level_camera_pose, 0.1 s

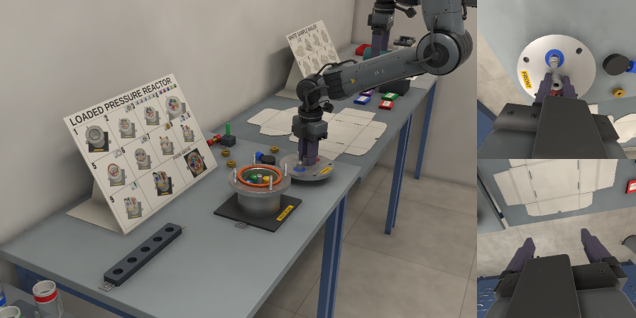R 467 411 1701, 0 100 0, 47 0 89, 94. L 203 636 1340, 1 100 0, -59 0 80, 23. Base. Camera 1510, 0 43 90, 100 -1 0
R617603675500600500547500589094 L551659585501600500441500580023 B500500500

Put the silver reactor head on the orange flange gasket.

R616603675500600500547500589094 L542645579500600500438500578000
